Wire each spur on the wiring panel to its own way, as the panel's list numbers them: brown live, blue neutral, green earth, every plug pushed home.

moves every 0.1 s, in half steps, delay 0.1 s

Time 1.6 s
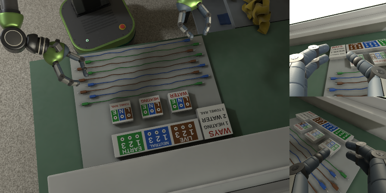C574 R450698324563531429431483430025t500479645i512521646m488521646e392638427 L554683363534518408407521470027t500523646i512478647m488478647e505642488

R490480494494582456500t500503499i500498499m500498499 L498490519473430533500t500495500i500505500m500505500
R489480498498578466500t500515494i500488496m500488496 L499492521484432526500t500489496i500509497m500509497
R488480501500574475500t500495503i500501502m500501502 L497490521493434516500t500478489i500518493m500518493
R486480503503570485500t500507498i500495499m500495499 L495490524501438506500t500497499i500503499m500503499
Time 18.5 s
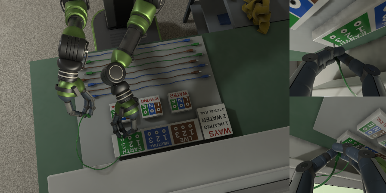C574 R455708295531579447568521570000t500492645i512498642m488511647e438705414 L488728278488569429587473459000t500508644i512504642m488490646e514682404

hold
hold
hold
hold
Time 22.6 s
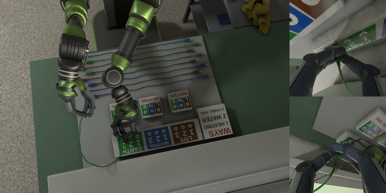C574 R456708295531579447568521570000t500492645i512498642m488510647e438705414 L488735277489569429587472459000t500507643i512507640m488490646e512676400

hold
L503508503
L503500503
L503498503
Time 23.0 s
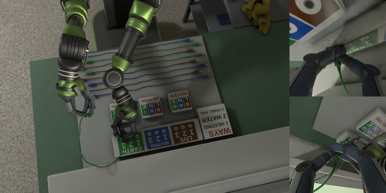C574 R456708295531579447568521570000t500492645i512498642m488510647e438705414 L488735277489569428587472459000t500505642i512507640m488488647e512676400

hold
R500498502
hold
Lm500533481
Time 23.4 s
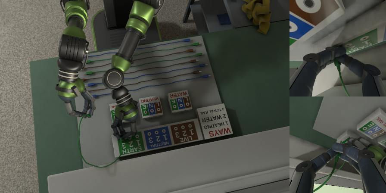C574 R456708295531579447568521570000t500492645i512498642m488510647e438705414 L488735277489570429587472459000t500505642i512506640m488488647e512677400

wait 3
Lt500478486i500510493m500525488
Lt500493496i500503498m500508497
L502496501t500501500i500499500m500499500
L503488503t500502500i500499500m500498500
L503478503i500498500m500498500
L503468503t500498500
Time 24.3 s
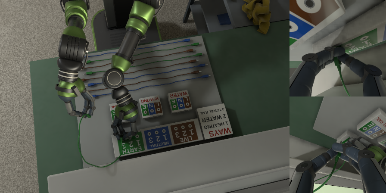C574 R456708295531579447568521570000t500492645i512498642m488510647e438705414 L488735277489570429587472459000t500508643i512504641m488486647e512677401

L503466505t500498499
Lt500499499
L503484505i500499500
Lm500501499
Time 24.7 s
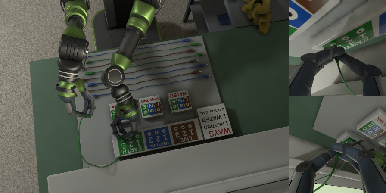C574 R456708295531579447568521570000t500492645i512498642m488510647e438705414 L488730278489570429587472459000t500508642i512503640m488484648e513680403

hold
Lt500501500i500498501
Lt500504504i500491507m500506500
Lt500505504
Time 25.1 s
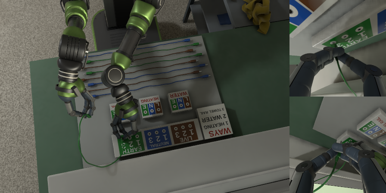C574 R456708295531579447568521570000t500492645i512498642m488510647e438705414 L488730278489570429587472459000t500508642i512503640m488485647e513680403

Lt500503503m500506500
Lt500498500m500499499
Lt500496500
L502502501t500496500
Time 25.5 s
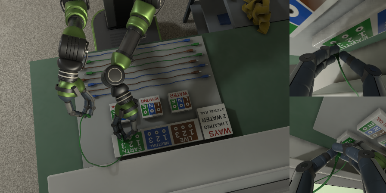C574 R455708295531579447568521570000t500492645i512498642m488510647e438705414 L488730278489570429587472459002t500510645i512495647m488488647e513680403

L502506501t500496500i500501500
L501512504t500493496i500507497m500508498
L501516504t500479487i500518490m500519492
L501522504t500468475i500528482m500529484
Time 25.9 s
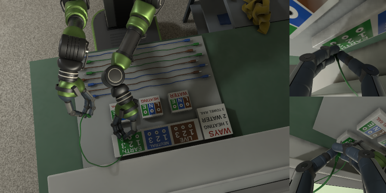C574 R456708295531579447568521570000t500492645i512498642m488510647e438705414 L488731278489569429587472459000t500506644i512499645m488489646e513679402

L503526505t500467474i500526483m500530483
L506534507t500470477i500523485m500528484
L506538507
Li500518487
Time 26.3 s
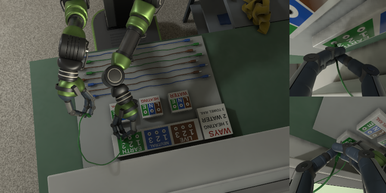C574 R456708295531579447568521570000t500492645i512498642m488510647e438705414 L488731277488568428587472459000t500504642i512506642m488490645e513679402

L506534507
L506522507
L506512507
L506510507
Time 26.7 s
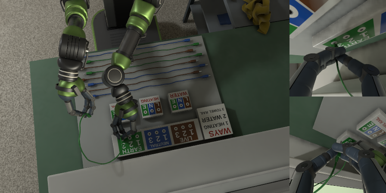C574 R456708295531579447568521570000t500492645i512498642m488510647e438705413 L488731277488568428587472459000t500504642i512506642m488491645e513679402

hold
L506510507
hold
hold
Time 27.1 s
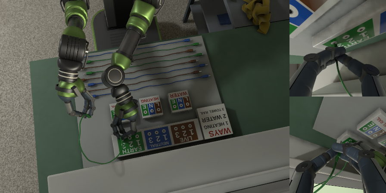C574 R455708295531579447568521570000t500492645i512498642m488510647e438705413 L488731277488569428587472459000t500504642i512506642m488490645e513679402

hold
hold
hold
hold
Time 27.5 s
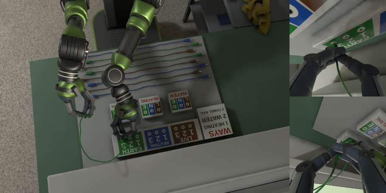C574 R455708295531579447568521570000t500492645i512498642m488510647e438705414 L488731277488569428587472459000t500504642i512506642m488490645e513679402

hold
hold
hold
hold
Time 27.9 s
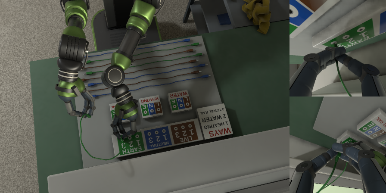C574 R455708295531579447568521570000t500492645i512498642m488510647e438705414 L488731277488569428587472459000t500504642i512506642m488490645e513679402

hold
hold
hold
hold
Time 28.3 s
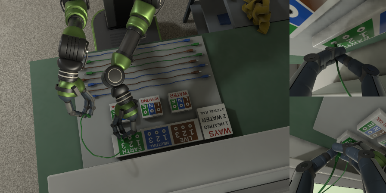C574 R456708295531579447568521570000t500492645i512498642m488510647e438705414 L488731277488569428587472459000t500504642i512506642m488490645e513679402

hold
hold
hold
hold
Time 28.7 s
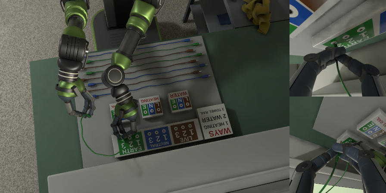C574 R456708295531579447568521570000t500492645i512498642m488510647e438705414 L488731277488569428587472459000t500504642i512506642m488490645e513679402

hold
hold
hold
hold
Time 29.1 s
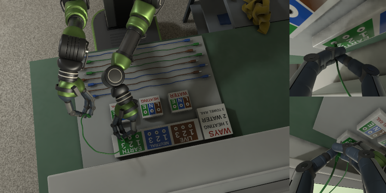C574 R456708295531579447568521570000t500492645i512498642m488510647e438705414 L488731277488569428587472459000t500504642i512506642m488490645e513679402

hold
hold
hold
hold
